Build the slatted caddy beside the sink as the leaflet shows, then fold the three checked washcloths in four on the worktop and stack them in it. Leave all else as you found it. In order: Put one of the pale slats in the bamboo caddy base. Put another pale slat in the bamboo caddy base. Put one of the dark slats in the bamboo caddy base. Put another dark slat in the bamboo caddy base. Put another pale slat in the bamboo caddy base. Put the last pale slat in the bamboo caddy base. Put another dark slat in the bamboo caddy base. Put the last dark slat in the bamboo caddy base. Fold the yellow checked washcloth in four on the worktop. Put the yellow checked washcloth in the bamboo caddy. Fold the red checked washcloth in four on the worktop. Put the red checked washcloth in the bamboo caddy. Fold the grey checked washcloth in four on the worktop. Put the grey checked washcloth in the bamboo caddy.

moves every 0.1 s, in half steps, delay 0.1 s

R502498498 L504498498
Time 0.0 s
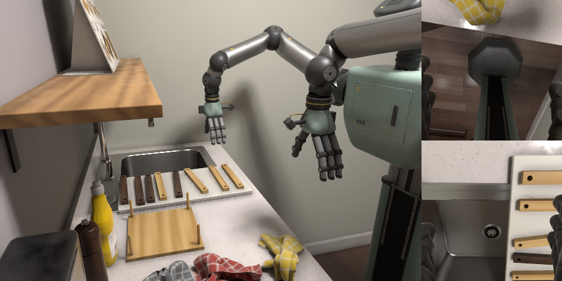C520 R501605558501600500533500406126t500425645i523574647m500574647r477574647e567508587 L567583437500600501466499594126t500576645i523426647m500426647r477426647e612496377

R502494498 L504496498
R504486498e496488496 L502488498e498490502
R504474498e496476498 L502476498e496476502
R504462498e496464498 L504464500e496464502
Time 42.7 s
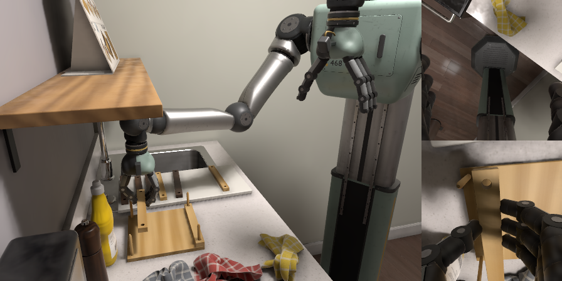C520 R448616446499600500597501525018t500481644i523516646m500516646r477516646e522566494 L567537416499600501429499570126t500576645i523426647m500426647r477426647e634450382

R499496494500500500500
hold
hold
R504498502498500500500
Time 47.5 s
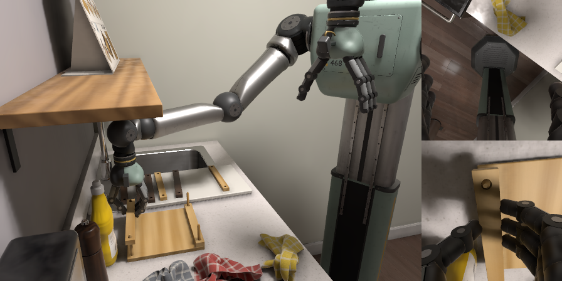C520 R442623444500600501597500524018t500481644i523516646m500516646r477516646e515559494 L567536416499600501429499570126t500576645i523426647m500426647r477426647e634450382

R504510502498500500500
R504514502
R502514502t500526488i500485494m500485494
R502514500
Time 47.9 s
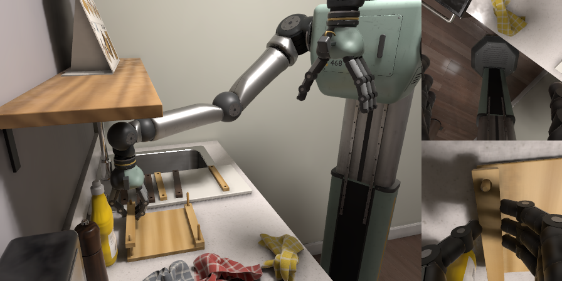C520 R442626444500600500597500524018t500481644i523516646m500516646r477516646e515559495 L567536416499600501429499570126t500576645i523426647m500426647r477426647e634450382

R504516500
R504516500
R504516502
R502512500
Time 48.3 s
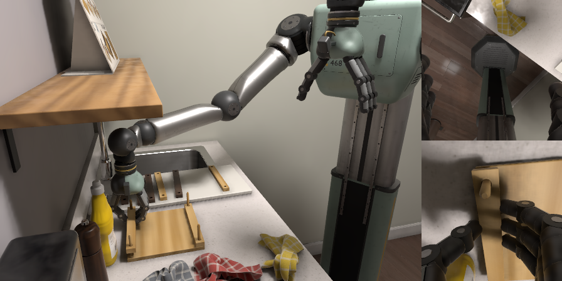C520 R441630444501600500597499524018t500481644i523516646m500516646r477516646e514558495 L567536416499600501429499570126t500576645i523426647m500426647r477426647e634450382

R504510500500498500500
R504506500
R504504500
hold
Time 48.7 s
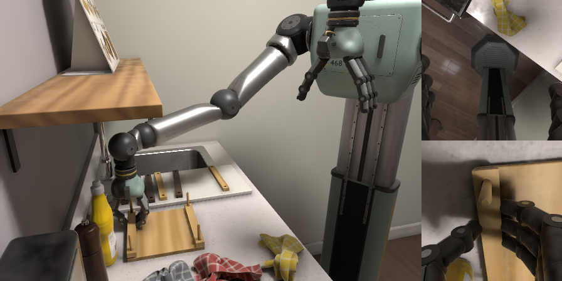C520 R441633444501600500597499525018t500481644i523516646m500516646r477516646e513557494 L567536416499600501429499570126t500576645i523426647m500426647r477426647e634450382

R504498502
hold
hold
Rt500514495i500492497m500492497r500492497
Rt500499500i500499500m500499500r500499500
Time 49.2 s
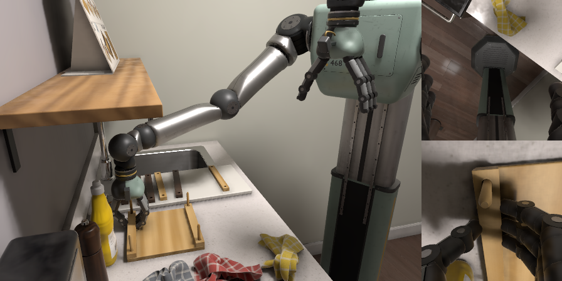C520 R441634444501600500597499525018t500481644i523516646m500516646r477516646e513557494 L567536416499600501429499570126t500576645i523426647m500426647r477426647e634450382

Ri500501500m500501500r500501500
hold
Rt500500499i500501500m500501500r500501500
Ri500501500m500501500r500501500
Rt500496500i500505500m500505500r500505500
Rt500492500i500508500m500508500r500508500
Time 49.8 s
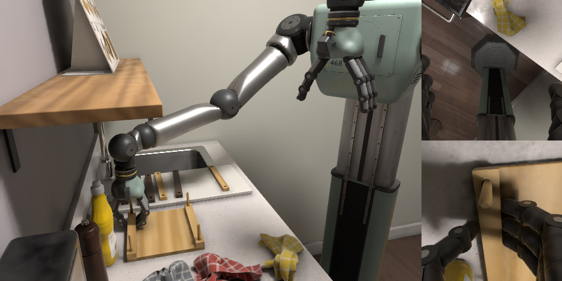C520 R441634444501600500597499525023t500478644i523519647m500519647r477519647e513557494 L567536416499600501429499570126t500576645i523426647m500426647r477426647e634450382

Ri500506500m500506500r500506500
Rt500497501
R504498500
Rt500501500
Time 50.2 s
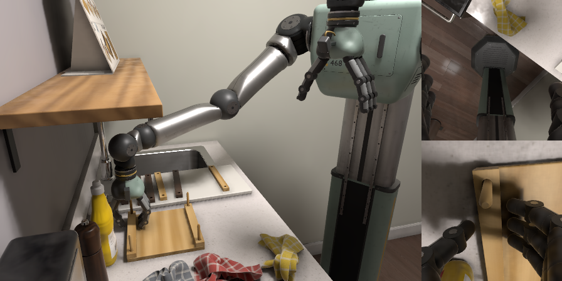C520 R441634444501600500597500525036t500472645i523525647m500525647r477525647e513557494 L567536416499600501429499570126t500576645i523426647m500426647r477426647e634450382

hold
hold
R504492502
R504486502
R506480501
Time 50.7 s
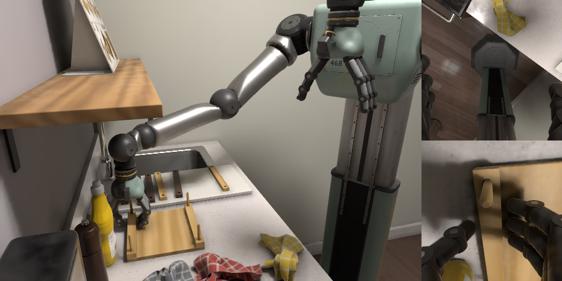C520 R441633444500600500597500525035t500473645i523526647m500525647r477525647e513557495 L567536416499600501429499570126t500576645i523426647m500426647r477426647e634450382

R506474501
R510466503500504500500e512512497
R515462507500510500500
R527464512500518500500
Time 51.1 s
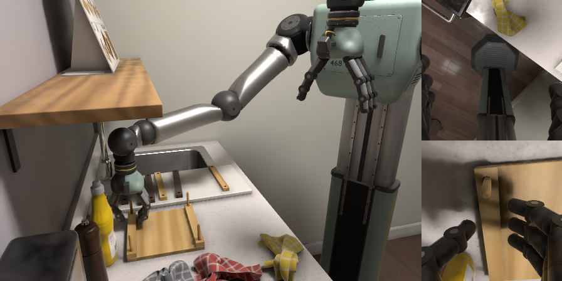C520 R442628444500600500597500524035t500473645i523526647m500525647r477526647e515559495 L567536416499600501429499570126t500576645i523426647m500426647r477426647e634450382

R533464515500524500500
R540466520500530500500
R544468524500534500500
R540476526500536500500
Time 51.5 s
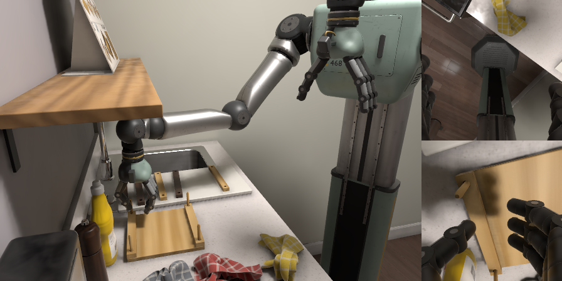C520 R448621447500600499600500506035t500473645i523526647m500526647r477526647e523568496 L567536416499600501429499570126t500576645i523426647m500426647r477426647e634450382

R532480523500538500500
R524486522500538500500
R516492524500536500500
R510498525500536500500
